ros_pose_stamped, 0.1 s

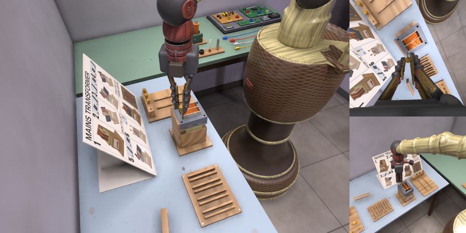R 574 247 228, 0 0 -100, -91 41 0, 13. Base. Camera 670 705 680, -11 -67 -73, -97 22 -6
pose: {position: {x: 0.5738, y: 0.2466, z: 0.2285}, orientation: {x: -0.544, y: 0.839, z: 0.000, w: 0.003}}
gripper: {position: 0.0126}
base: {forward: 0.0000, left: 0.0000, turn_left: 0.000}

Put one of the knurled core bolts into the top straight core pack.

pose: {position: {x: 0.5745, y: 0.2467, z: 0.2264}, orientation: {x: -0.545, y: 0.839, z: 0.000, w: 0.003}}
gripper: {position: 0.0076}
base: {forward: 0.0001, left: 0.0000, turn_left: 0.000}
